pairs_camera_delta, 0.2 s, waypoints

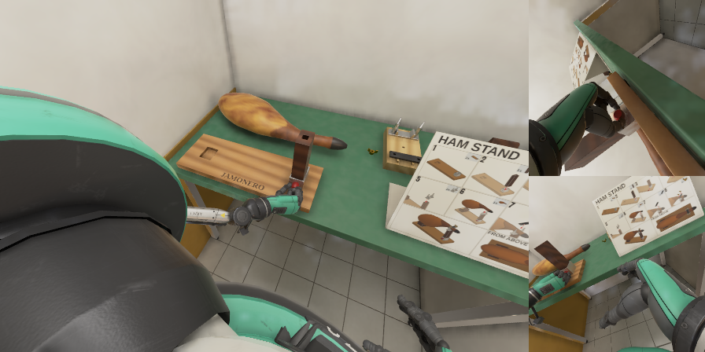R 244 292 401, -53 -26 81, 79 -49 36, 96, tips 15 -12 123, 21 106 124, 4 106 125, -13 107 122, -28 104 102. L 96 39 662, 38 -62 69, -90 -41 13, 8, tips 15 -32 124, 15 -65 125, 6 -45 63, -10 -43 56, -22 -42 51. Base. Head 37 49. Camera 600, -3 -63 -78

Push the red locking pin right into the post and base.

R: position x=+0 y=+0 z=+0 | L: position x=+0 y=+0 z=+0 grip=+1 thumb thumb_x=+0 thumb_y=+1 thumb_z=+0 index index_x=+0 index_y=-1 index_z=+0 middle middle_x=+0 middle_y=+1 middle_z=+0 ring ring_x=+0 ring_y=+0 ring_z=+0 little little_x=+1 little_y=+1 little_z=+1 | base forward=+0 left=+0 turn_left=+0.0
